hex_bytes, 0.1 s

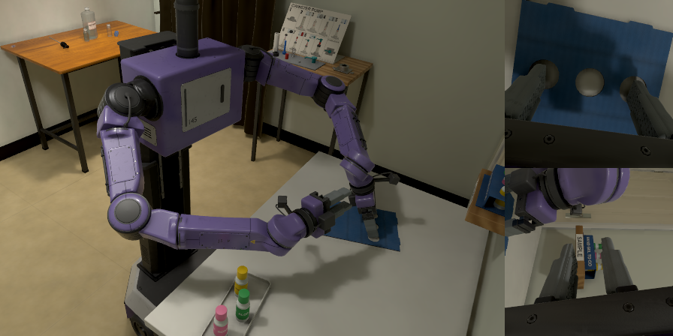R 276 607 753, 81 -8 58, -20 -97 14, 30. L 417 775 861, 41 91 -9, -21 0 -98, 94. Base. Camera 792, 4 57 82, 100 -7 0

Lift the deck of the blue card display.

800800800800800800AE477F7FE7EB7FF6F5804000800800800
